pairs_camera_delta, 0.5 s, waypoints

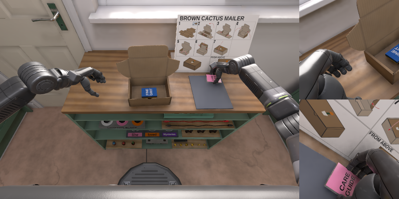R 368 -125 790, -1 55 83, 5 -83 55, 52, tips 16 15 124, 21 81 125, 4 81 125, -13 79 122, -28 90 109. L -214 -52 584, 34 51 79, -19 86 -47, 56, tips 15 -12 124, 21 -82 125, 4 -83 125, -12 -83 122, -28 -84 109. Base. Head 0 55. Camera 1400, 0 -55 -83

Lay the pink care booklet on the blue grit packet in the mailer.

R: position x=+0 y=-19 z=-28 rotation rx=+0.1 ry=+0.0 rz=+0.0 grip=-15 thumb thumb_x=+0 thumb_y=+15 thumb_z=-2 index index_x=+0 index_y=-9 index_z=+0 middle middle_x=+0 middle_y=-5 middle_z=+0 ring ring_x=+0 ring_y=-2 ring_z=-1 little little_x=+0 little_y=+0 little_z=+0 | L: position x=+0 y=+0 z=+0 grip=+1 thumb thumb_x=+0 thumb_y=+1 thumb_z=+0 index index_x=+0 index_y=+0 index_z=+0 middle middle_x=+0 middle_y=+0 middle_z=+0 ring ring_x=+0 ring_y=+0 ring_z=+0 little little_x=+0 little_y=+0 little_z=+0 | base forward=+0 left=+0 turn_left=+0.0
